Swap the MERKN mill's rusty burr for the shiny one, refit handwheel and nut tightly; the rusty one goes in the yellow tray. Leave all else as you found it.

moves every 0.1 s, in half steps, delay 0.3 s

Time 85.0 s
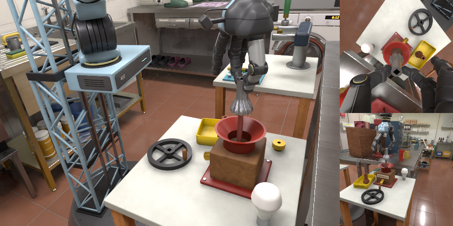C529 R537558387500600500481500598021t500477675i530595676m500522677r470596676e453436446

R500498500
hold
R500498500
R500500500
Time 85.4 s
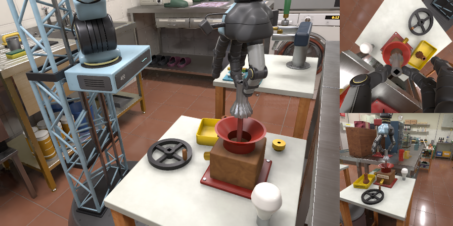C529 R537560387500600500481500598021t500477675i530595676m500522677r470596676e453436445

R499510502
R500526500
R500546500
R500562500
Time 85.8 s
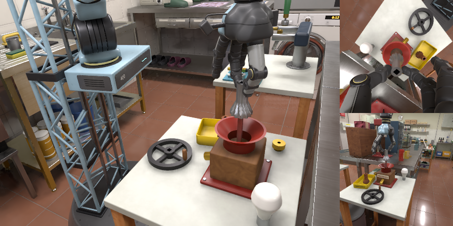C529 R537560387500600500481500598021t500477675i530595676m500522677r470596676e453437445

R500572500
R498570499
R498554499
R500536500
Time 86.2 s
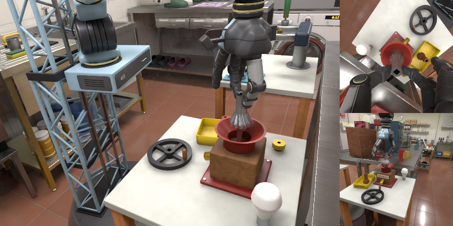C529 R537572387500600500481500598021t500477675i530595676m500522677r470596676e457440440

R500522500
R500514500
hold
hold
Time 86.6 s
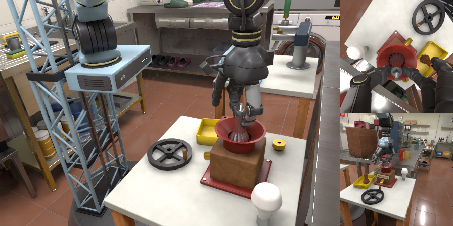C529 R537583386500600500481500598021t500477675i530595676m500522677r470596676e459443436

R500500500
hold
Rt500512496m500481493r500499500
Rt500504499m500493498
Rt500499500m500500501r500501500
Rm500501500r500501500
